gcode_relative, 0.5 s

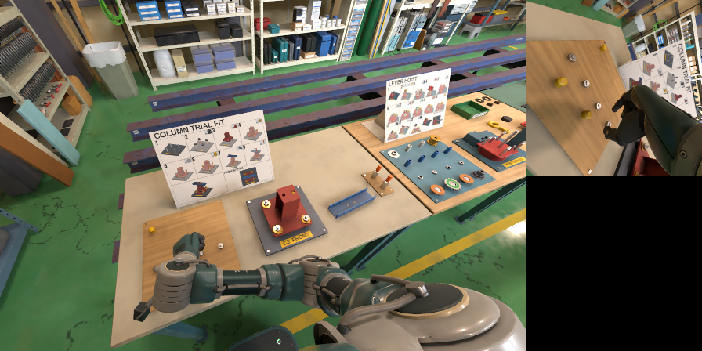R 389 76 943, 12 -35 -93, 95 32 0, 19, tips 15 23 124, 15 71 125, 6 43 74, -10 40 66, -21 39 59. Base. Head -20 49. Camera 125 -27 1557, 61 -22 -76, -34 -94 0

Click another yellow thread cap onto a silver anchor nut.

G91 G1 X-6.6 Y15.6 Z-20.7 A-0.5 B-0.4 C-0.6 S19.3
